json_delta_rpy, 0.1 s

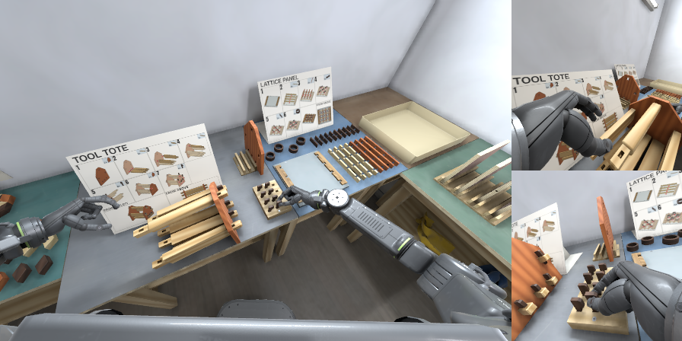R 474 -83 60, -26 80 -54, 95 30 -3, 0, tips 12 32 104, 14 47 106, 5 36 54, -8 34 49, -17 32 46. L 332 383 225, 14 -74 -66, -99 -5 -15, 39, tips 13 -13 104, 20 -65 106, 5 -65 105, -8 -34 55, -18 -33 50. Base. Camera 128 3 671, 63 1 -78, 2 -100 0

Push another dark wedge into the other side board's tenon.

{"right": {"position": {"x": -2.6, "y": 3.7, "z": 8.7}, "rotation": {"roll": -0.6, "pitch": 0.5, "yaw": 0.0}}}
